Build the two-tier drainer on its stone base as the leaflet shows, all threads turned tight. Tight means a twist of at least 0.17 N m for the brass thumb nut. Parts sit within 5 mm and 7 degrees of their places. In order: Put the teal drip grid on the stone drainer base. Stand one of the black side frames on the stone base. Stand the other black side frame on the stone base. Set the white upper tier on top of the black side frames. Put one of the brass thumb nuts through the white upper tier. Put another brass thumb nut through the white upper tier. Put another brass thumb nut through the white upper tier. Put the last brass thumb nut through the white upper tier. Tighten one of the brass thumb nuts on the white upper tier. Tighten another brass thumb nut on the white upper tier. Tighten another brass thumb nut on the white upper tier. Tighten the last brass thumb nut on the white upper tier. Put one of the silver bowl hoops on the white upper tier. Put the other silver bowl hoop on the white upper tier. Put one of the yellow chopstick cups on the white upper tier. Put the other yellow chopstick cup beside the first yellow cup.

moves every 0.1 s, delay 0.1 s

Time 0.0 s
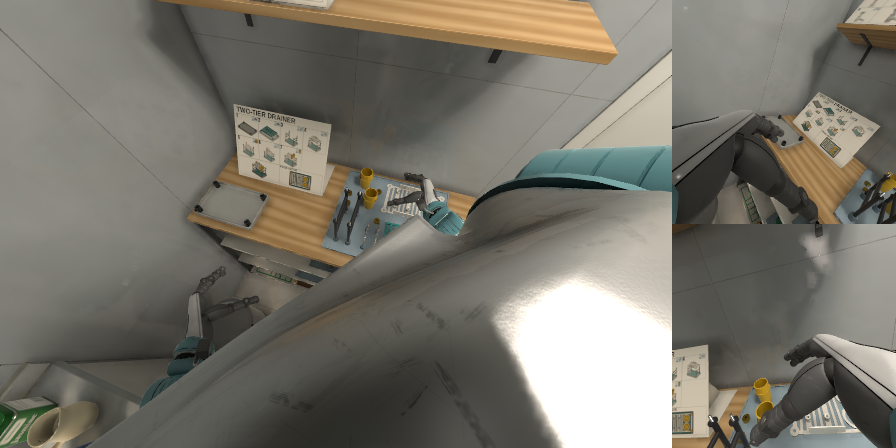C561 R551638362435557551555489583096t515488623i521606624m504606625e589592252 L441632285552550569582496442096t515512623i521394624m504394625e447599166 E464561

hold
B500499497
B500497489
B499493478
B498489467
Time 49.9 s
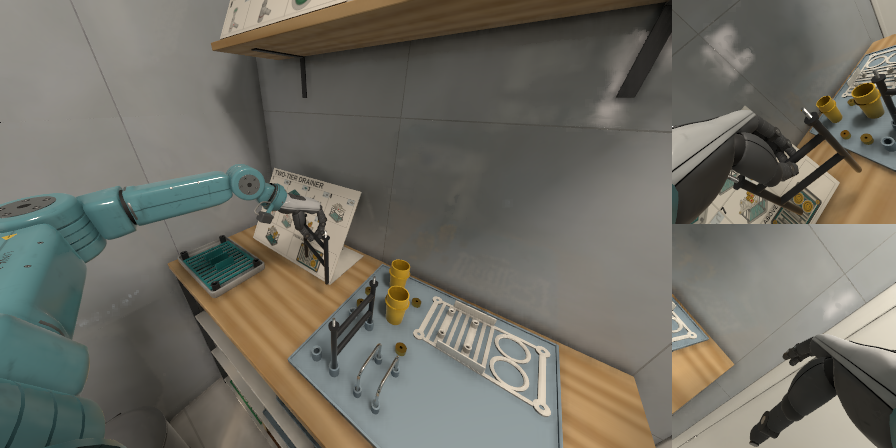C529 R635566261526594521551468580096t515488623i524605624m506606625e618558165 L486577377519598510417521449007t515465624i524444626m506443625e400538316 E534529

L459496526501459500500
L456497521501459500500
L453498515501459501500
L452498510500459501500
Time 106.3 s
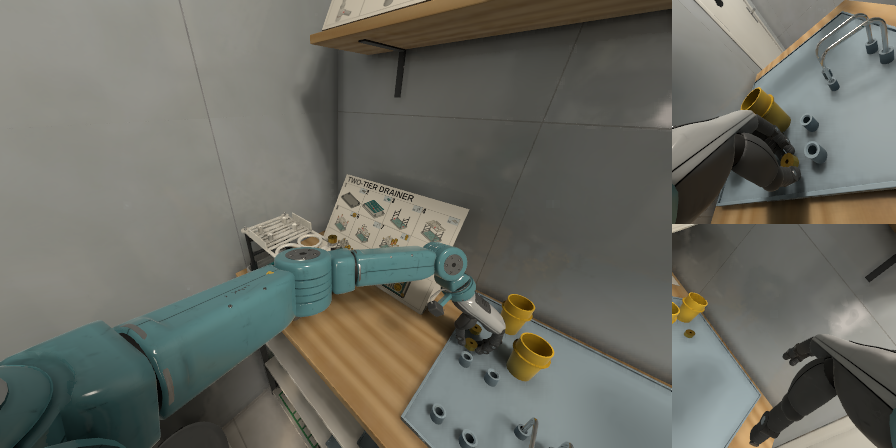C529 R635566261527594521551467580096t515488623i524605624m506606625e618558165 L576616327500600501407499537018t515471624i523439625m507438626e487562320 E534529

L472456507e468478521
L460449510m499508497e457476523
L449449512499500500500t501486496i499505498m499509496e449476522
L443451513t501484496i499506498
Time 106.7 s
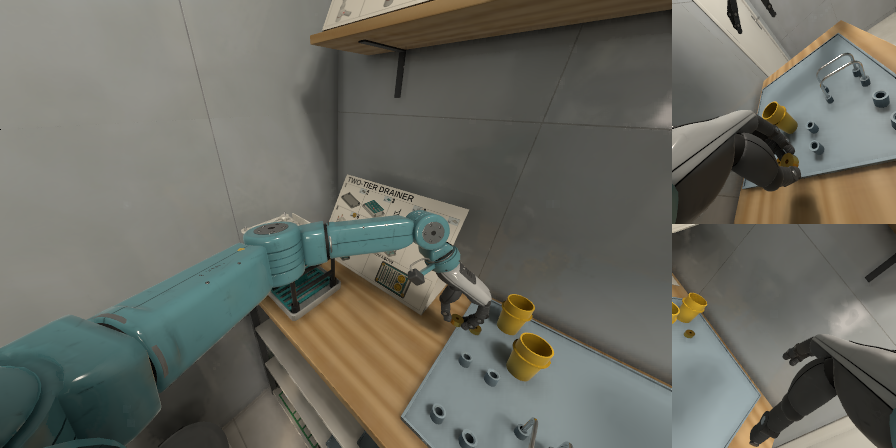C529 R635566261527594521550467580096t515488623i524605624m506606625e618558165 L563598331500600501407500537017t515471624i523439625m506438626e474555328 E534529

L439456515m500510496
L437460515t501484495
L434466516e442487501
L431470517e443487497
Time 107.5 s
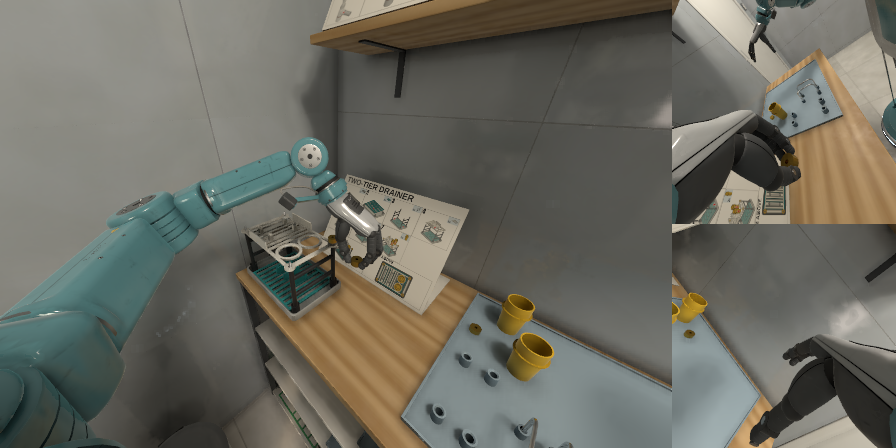C529 R635566261527594521550467580096t515488623i524605624m506606625e618558164 L511570343501600501407500537017t516470624i523439625m506438626e426543330 E534529

L429495518
L434501517
L451508512
L470514507
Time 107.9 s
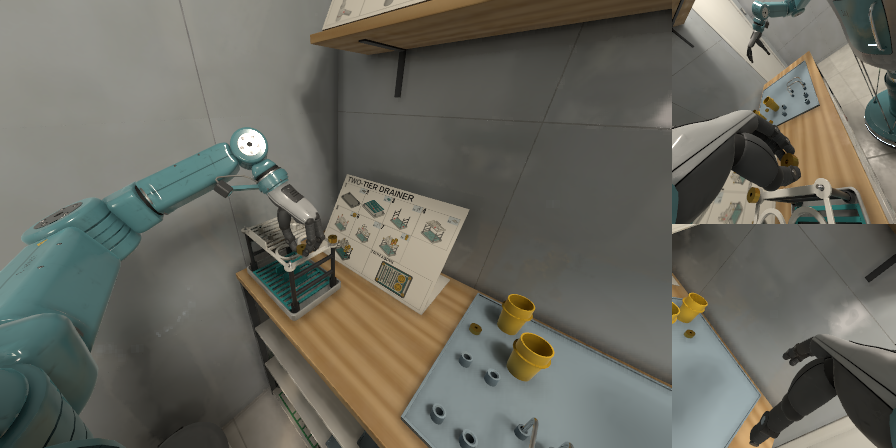C529 R635566261527594521550467580096t515488623i524605624m506606625e618558165 L479568351501600500407500537017t515470624i523439625m506438626e407542321 E534529

L487512504t499487497i500505499m499509496
L496507502t499489497i500503499m500508496
hold
hold
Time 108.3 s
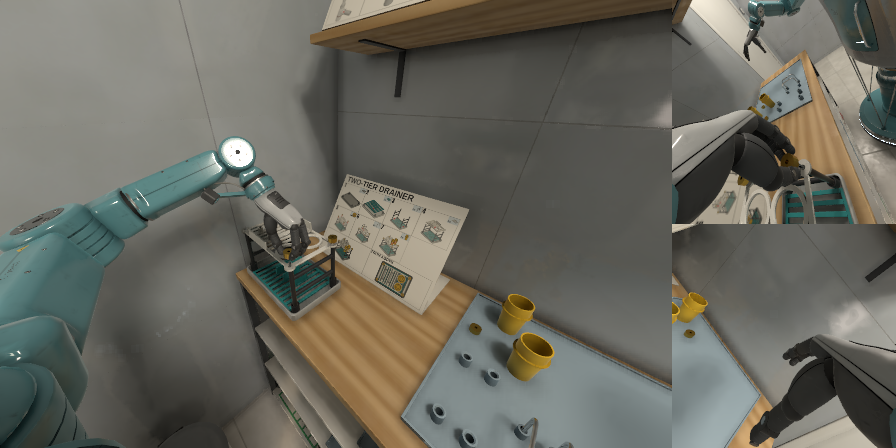C529 R635566261527594521551467580096t515488623i524605624m506606625e618558164 L473572352500600500407500537017t515471624i524439625m506438626e403543318 E534529

hold
hold
hold
L500502499500499500500
L500503499
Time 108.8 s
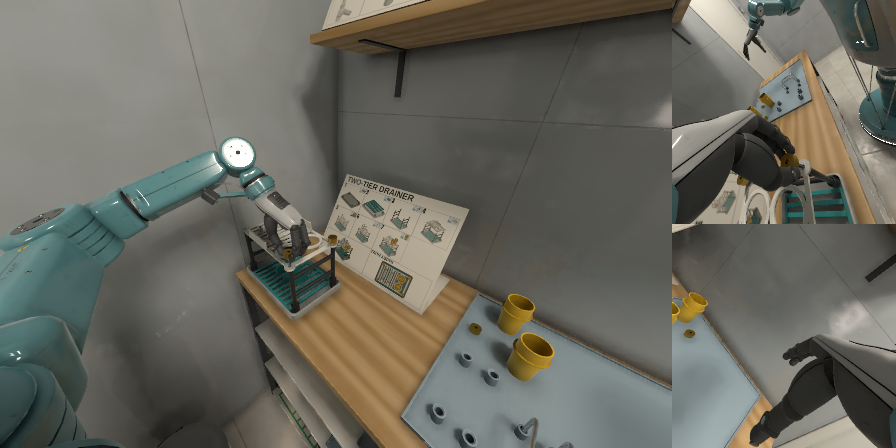C529 R635566261527594521551467580096t515488623i524605624m506606625e618558165 L474572352500600500407500537017t515471624i524439625m507438625e403543318 E534529

L500506499
L500508498
L500507499500499500500
L500505500
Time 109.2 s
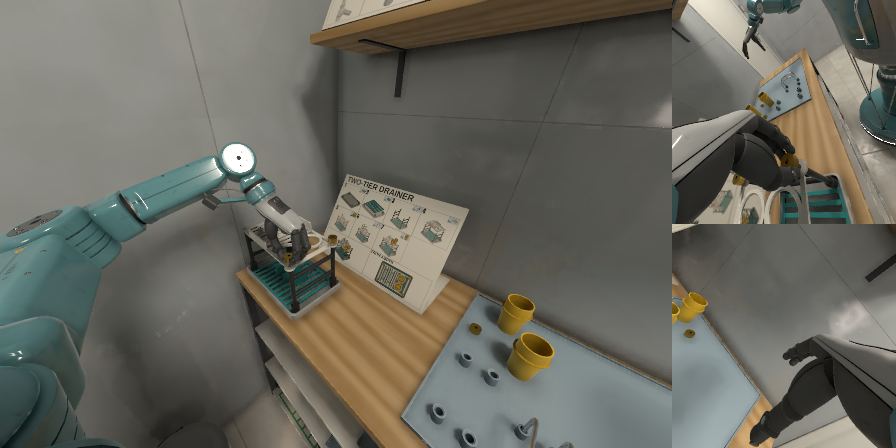C529 R635566261527594521551467580096t515488623i524605624m506606625e618558164 L474575351500600500407500536017t515471624i524439625m507438625e402544317 E534529

hold
hold
hold
L500502500
L500504500
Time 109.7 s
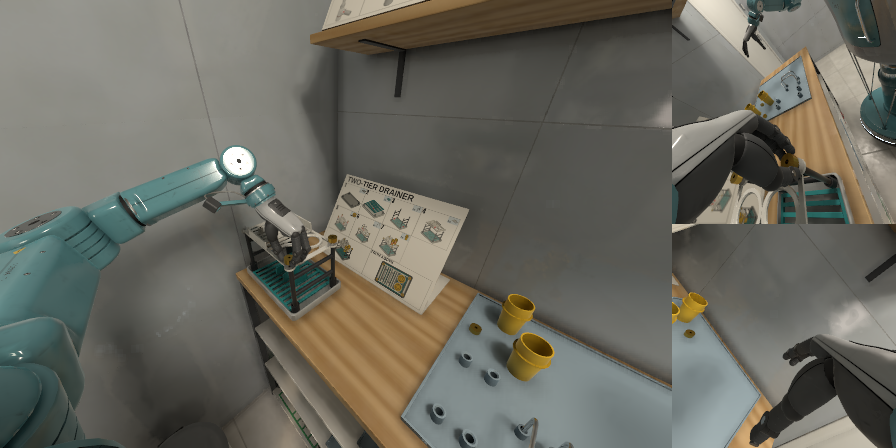C529 R635566261527594521551467580096t515488623i524605624m506606625e618558165 L474576351500600500406500535017t515471624i524439625m507438625e401544317 E534529

L500504500t501488497m499509496
hold
hold
Lt501491498i499502500m499506498
Lt500497499i500501500m500502499
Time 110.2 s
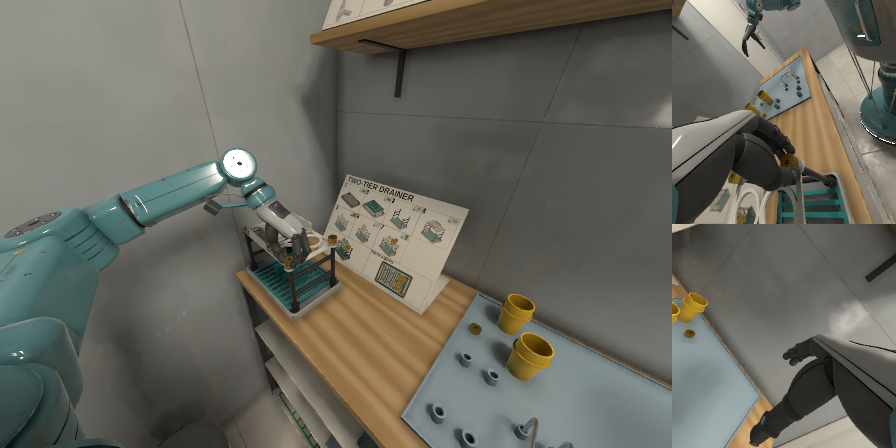C529 R635566261527594521551467580096t515488623i524605624m506606625e618558165 L474577351500600500406500535017t515471624i524439625m507438625e401544317 E534529

Lt500501500i500499500m500499500
Lt500501500i500499500
Lt500502500i500498500m500498500
Lt500502500i500497500m500498500
Lt500505500i500493500m500493500
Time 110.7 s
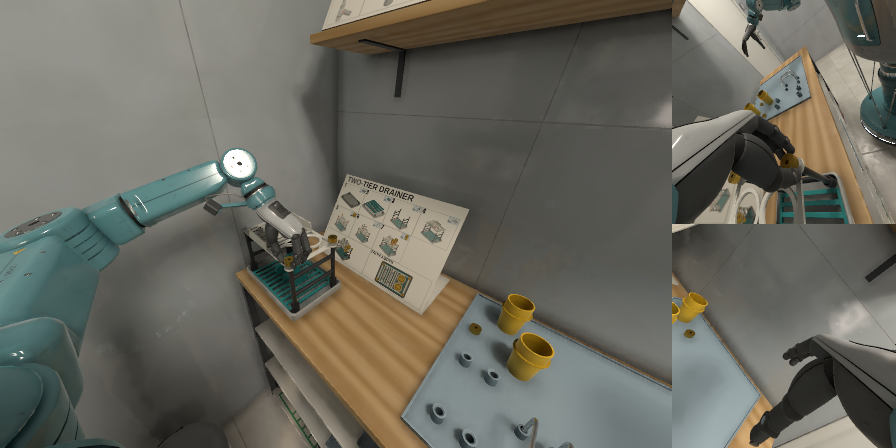C529 R635566261527594521551467580096t515488623i524605624m506606625e618558165 L474577351500600500406500535022t515474625i524437625m507436625e401544317 E534529

Lt500506500i500491500m500492500
Lt500504500
hold
hold
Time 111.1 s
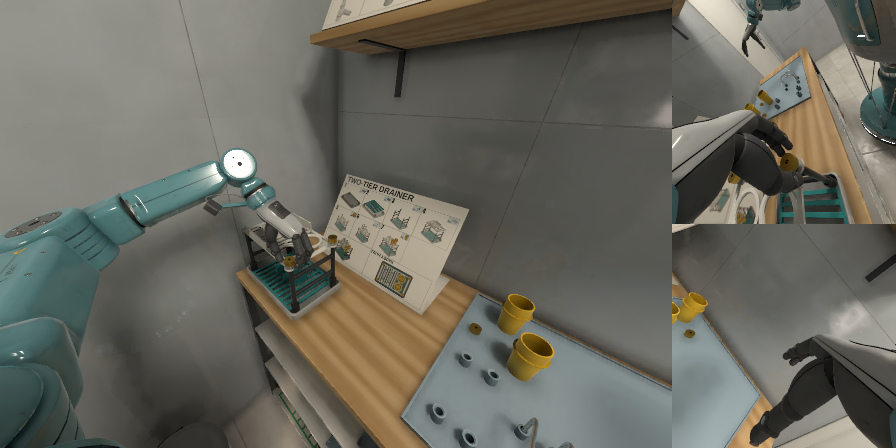C529 R635566261527594521551467580096t515488623i524605624m506606625e618558165 L474577351500600500406500535035t514479625i524429625m507428625e401544317 E534529

hold
Lt501500500
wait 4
L500498500
L500496500
L502489500500499499500
L505482500501497498500
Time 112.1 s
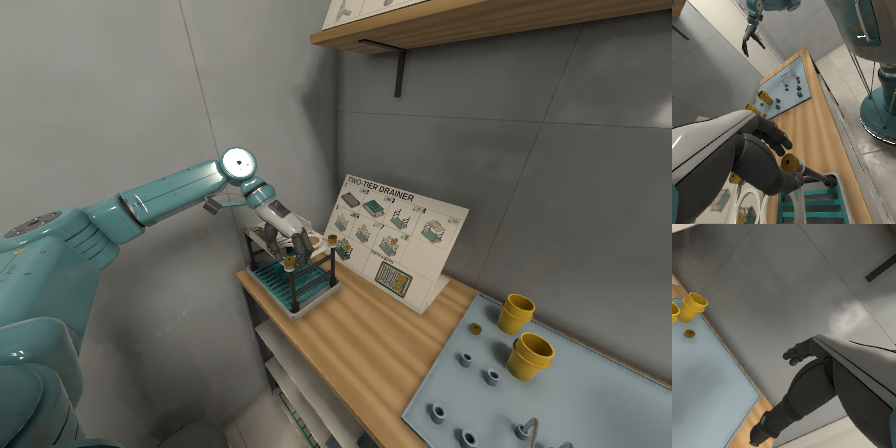C529 R635566261527594521551467580096t515488623i524605624m506606625e618558165 L474577351500600500406500535036t515479625i524428625m507428625e401544317 E534529

L514478499503490496500
L524480499506484494500
L533491499509478492500
L538504499510475491500
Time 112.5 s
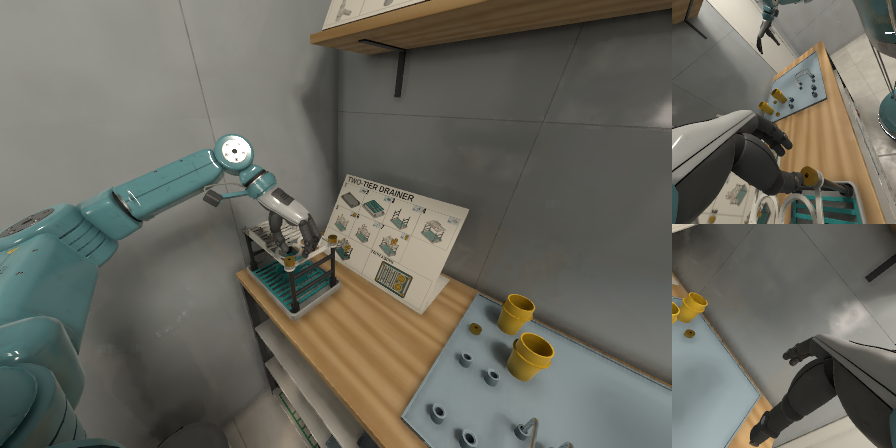C529 R635566261527594521551467580096t515488623i524605624m506606625e618558165 L480568351505600505403504522036t515479625i524428625m507428625e401543317 E534529

L535515498510477491500
L528520498509481492500
L517516498507487494500
L508509499504494497500
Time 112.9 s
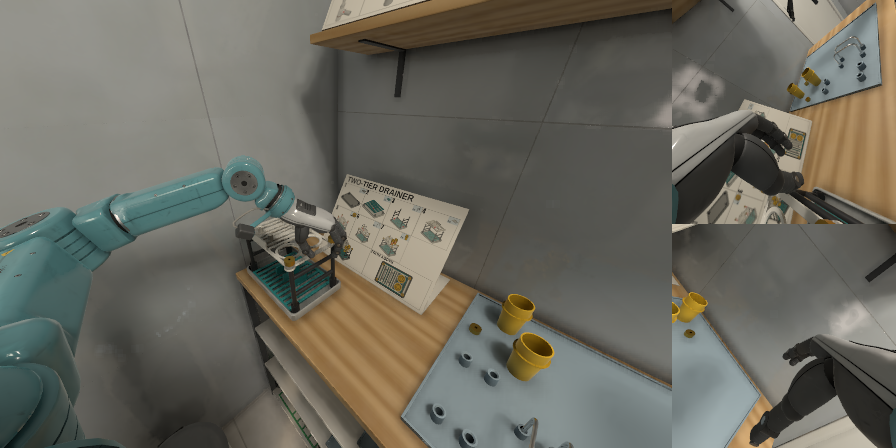C529 R635566261527594521551467580096t515488623i524605624m506606625e618558165 L494573352512597522401514491036t515479625i524428625m507428625e399544315 E534529

L503503500501498499500
hold
L500501500
hold
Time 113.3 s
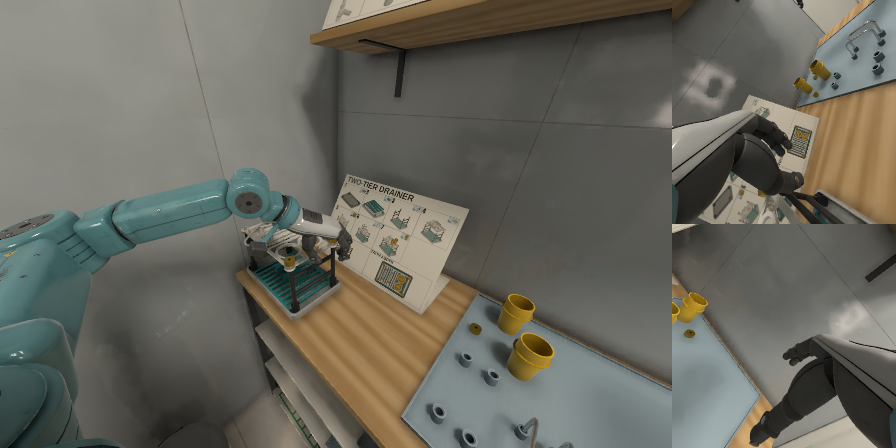C529 R635566261527594521551467580096t515488623i524605624m506606625e618558165 L496575352513596526403517486036t515479625i524428625m507428625e399544315 E534529

hold
hold
B502497495
B507490481
B513481463
